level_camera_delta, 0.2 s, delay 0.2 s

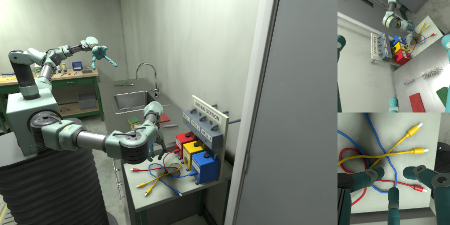R -84 595 756, -2 98 -21, -99 1 15, 33, tips 0 -25 147, 21 12 146, -21 12 146. L -403 188 1200, 57 38 -73, -81 43 -40, 142, tips 0 82 147, 71 -41 147, -71 -41 147. Base. Camera 1580, -1 42 91, 100 2 0

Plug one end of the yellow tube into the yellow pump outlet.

R490557437501544512499t500500499i500500500m500500500 L500500500 B500500500
